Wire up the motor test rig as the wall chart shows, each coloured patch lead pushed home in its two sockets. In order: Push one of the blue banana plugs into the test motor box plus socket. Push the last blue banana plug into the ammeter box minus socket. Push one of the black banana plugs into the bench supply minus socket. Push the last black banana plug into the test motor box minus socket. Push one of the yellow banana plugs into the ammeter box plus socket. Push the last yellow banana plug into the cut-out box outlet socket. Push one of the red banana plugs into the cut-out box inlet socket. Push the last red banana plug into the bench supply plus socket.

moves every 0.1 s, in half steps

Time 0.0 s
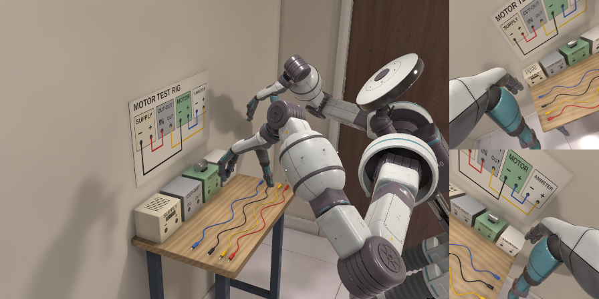C523 R545652688500600500407500538119t521487652i530630654m506630655e619660762 L518651549500600500593500462119t521514652i530370654m506370654e584659453

hold
R500496500 L500496500
R502486499e499492498 L502486499e502488499
R502474499e501480494 L502474499e503474498
R502462499e504466495 L502462499e506460498
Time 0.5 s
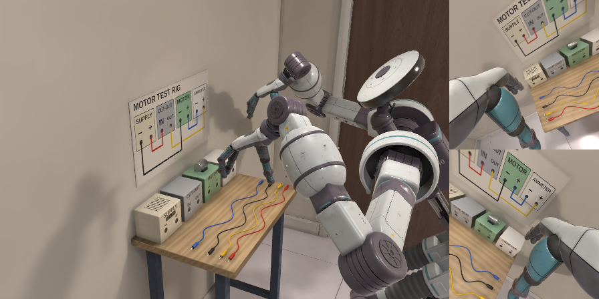C523 R545649688500600500407500538119t521487652i530630654m506630655e619658761 L518648549500600500593500462119t521514652i530370654m506370654e584656452

R502452499e505456497 L503454501e508448497
R500446500501500502500e501452494 L501446502e509438496
R500444500e498454494 L500444500501500502500e511432495
R500456500e501464494 L500456500e509448496
R500458500e502462496 L500460500e506452498
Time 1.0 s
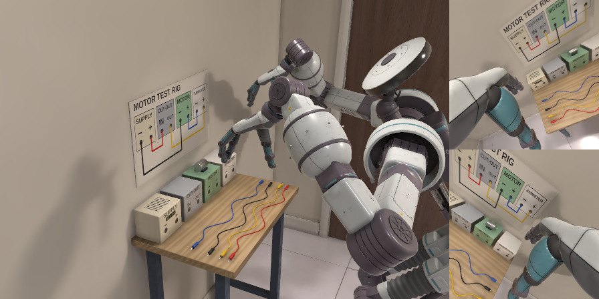C523 R546635688499600500407499538119t521487652i530630654m506630655e619646760 L519634549499600501593501462119t521514652i530370654m506370654e587641451

R498462501e505464497 L499462498e504456499
R500458500e502462496 L500456500e506448498
R500460500e502464496 L500460500e506454498
R500462500e502466496 L500462500e506456498
R500462500e505464497 L500464500e506454498
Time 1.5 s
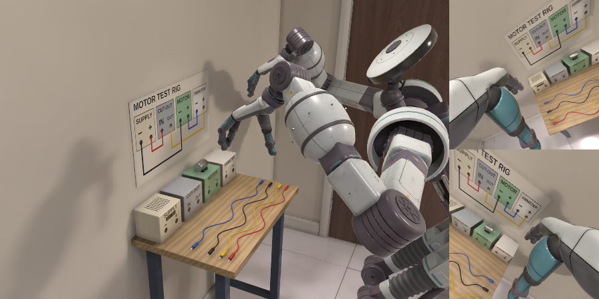C523 R546624688499600500408499538119t521487652i530630654m506630655e620636759 L519623549499600501593501462119t521514652i530370654m506370654e589628451

R500454500e504458495 L500454500e509442496
R502452499e504456495 L500452500e509438496
R502454499e504458495 L500454500e509440496
R500458500e504460495 L500456500e511444495
R498458501e504464495 L500458500e512444497
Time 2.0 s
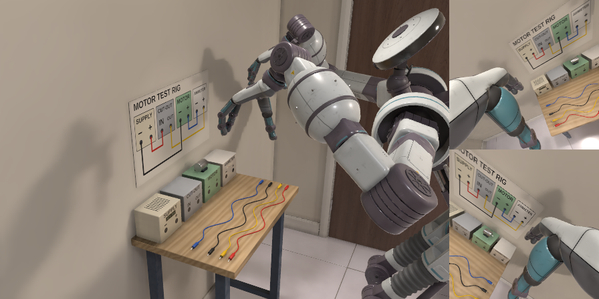C523 R546613688499600500407499538119t521487652i530630654m506630655e621625757 L519611549499600501593501462119t521514652i530370654m506370654e591612450

R498462501e506466494 L500462500e512442497
R500466500e508466494 L500466500e511446495
R500478500e512472497 L500474500500500500500e509456496
R498490501499500498500e508486497 L498490501e506472498
R497500502 L497500502e503486501
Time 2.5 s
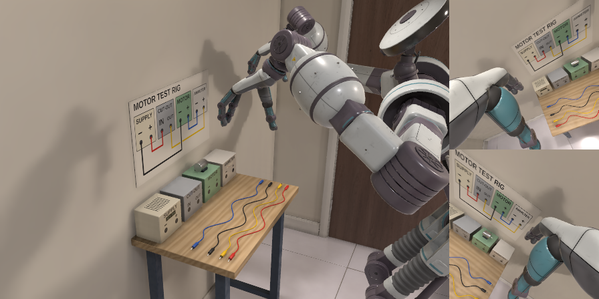C523 R546607688500600499407500538119t521487652i530630654m506630655e623618756 L519605549500600500593500462119t521514652i530370654m506370654e594599448

L498502501500500500500e500500500
Le498502501
R502494499
L502498499
B501501500
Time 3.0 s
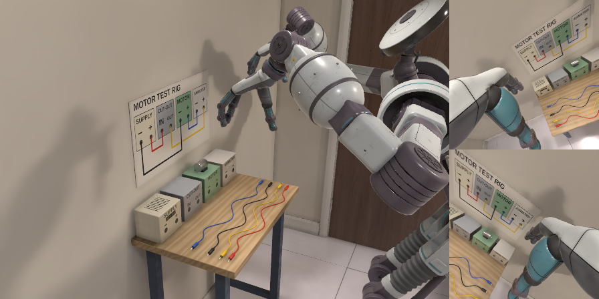C523 R545607688500600499407500538119t521487652i530630654m506630655e623618756 L518605549500600500593500462119t521514652i530370654m506370654e594600448

B503504499
B507510498
B511516496
B514521495
B517526494
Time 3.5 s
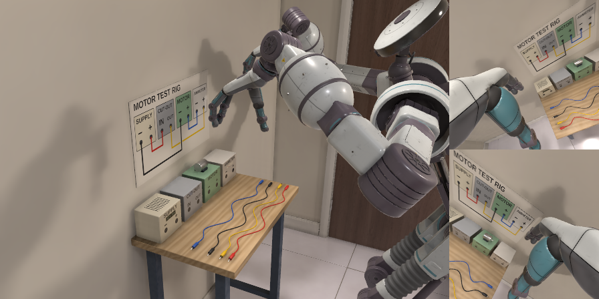C523 R539607685499600499408500539119t521487652i530630654m506630655e618618753 L511605547500600500592500461119t521514652i530370654m506370654e587600445

B520530493
B523533492
B524535491
B525537491
B526537491
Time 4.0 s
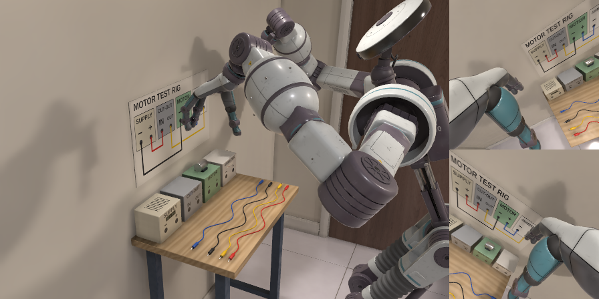C523 R523607677500600499409500542119t521487652i530630654m506630655e605618743 L491605540500600500591500458119t521514652i530370654m506370654e565600437

B526537492
B525536492
B523534492
B521531492
B519528493
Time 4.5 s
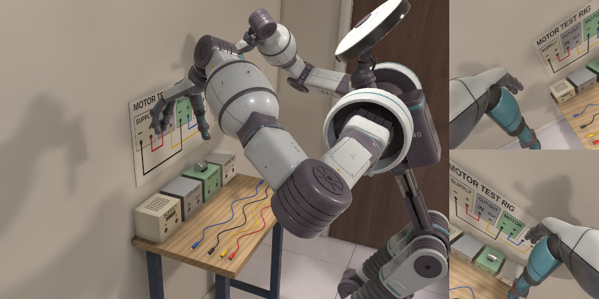C523 R507607670500600500410500544119t521487652i530630654m506630655e591618733 L470606534500600500590500456119t521514652i530370654m506370654e541600428

B516524494
B513519496
B509513497
B505508498
hold
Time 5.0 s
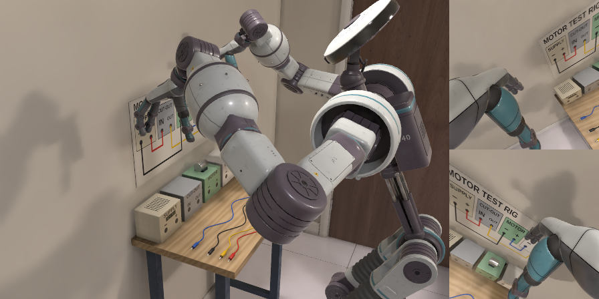C523 R500607667500600500411500546119t521487652i530630654m506630655e583618729 L461606531500600500589500455119t521514652i530370654m506370654e529600424

hold
hold
hold
hold
hold
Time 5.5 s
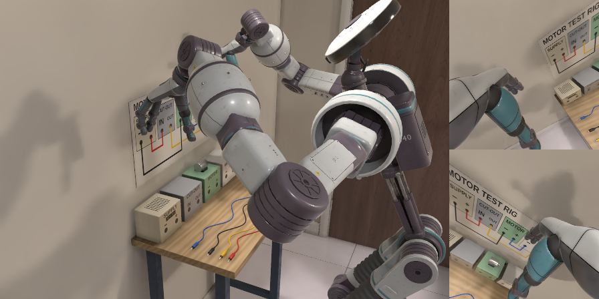C523 R501607667500600500411500546119t521487652i530630654m506630655e584618729 L462605531500600500589500455119t521514652i530370654m506370654e529600424

hold
hold
hold
hold
Li498500500m500515500
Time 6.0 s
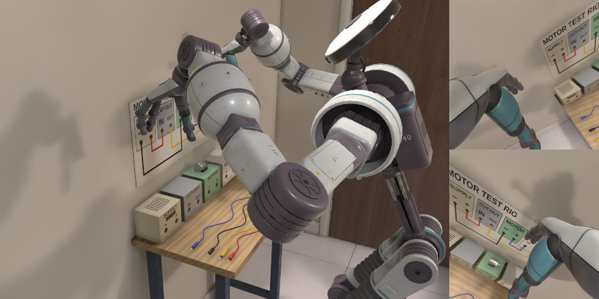C523 R501607667500600500411500546119t521487652i530630654m506630655e584618728 L462605531500600500589500455119t521514652i530370654m506371655e529600424

Li495500500m500548488
Li493500499m502568459
Li494500499m503553443
Lm503524456
Lm501505480
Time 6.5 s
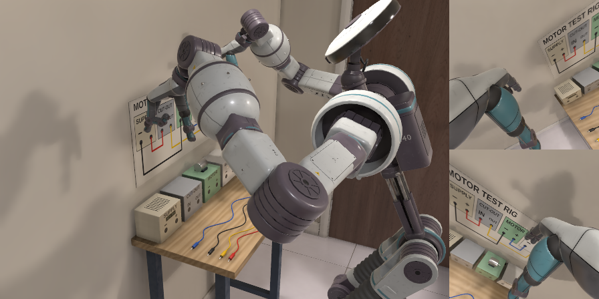C523 R501607667500600500411500546119t521487652i530630654m506630655e584618728 L462605531500600500589500455085t521514652i522371653m508445599e529600424

Lm500501494
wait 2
Rm500499500
Ri497500500m500482500
Ri494500500m500450485
Ri493500499m502434457
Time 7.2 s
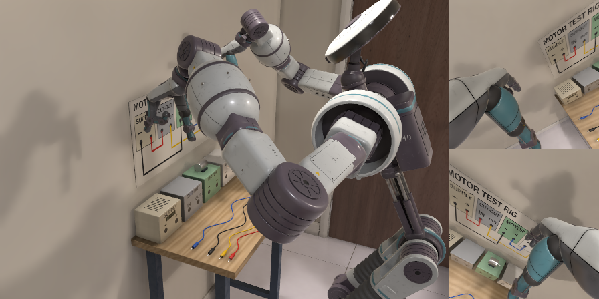C523 R501607667500600500411500546110t521486652i527629654m506605652e584618728 L462605531500600500589500455085t521514652i522371653m508446593e529600424

Rm503450443
Rm503478458
Ri499500500
Rm500499495
hold
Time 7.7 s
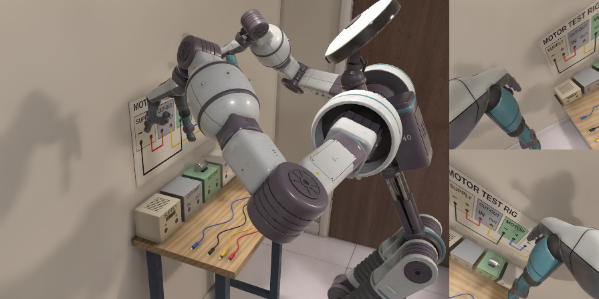C523 R501607667500600500411500546085t521486652i522629653m508555593e584618728 L462605531500600500589500455085t521514652i522371653m508446593e529600424

hold
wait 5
R488522511506502508500t500502501i500492502e529490514 L484512527505506511500t500498500i500509502
R474546522511502517500t500505501i500488502e560480529 L470524556512512521500t500495501i500512502
R467568529518500524500t500508501i500487501e569494531 L460534580517516529500t500492501i500513501
R464576529522496529500t500510501i500489500e560524522 L458536593522522536500t500491501i500511500
